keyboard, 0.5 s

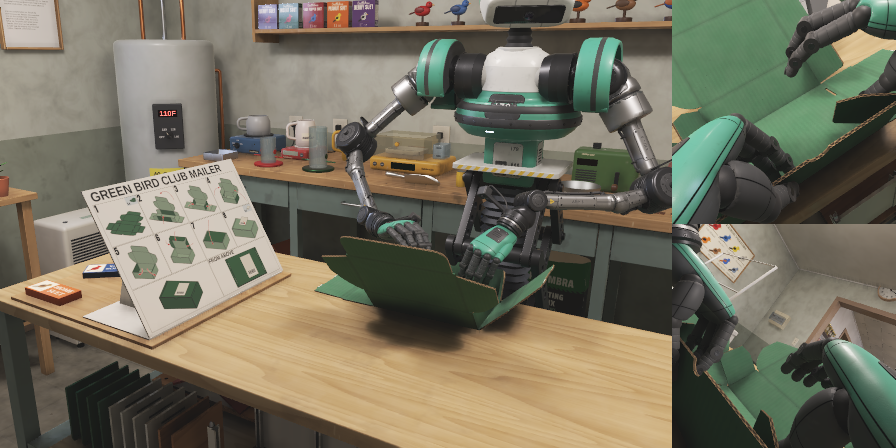R 184 444 1242, 27 64 -72, 22 -77 -60, 76, tips 14 2 125, 21 93 125, 4 93 125, -12 94 122, -28 95 107. L 294 482 1240, -33 94 11, 64 13 76, 0, tips 15 -39 123, 21 -53 125, 3 -52 125, -12 -50 121, -27 -51 109. Base. Camera 522, 0 28 96, 100 0 0

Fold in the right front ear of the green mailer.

R> a49 r4 w13 e7 thumb 1 -2 -1
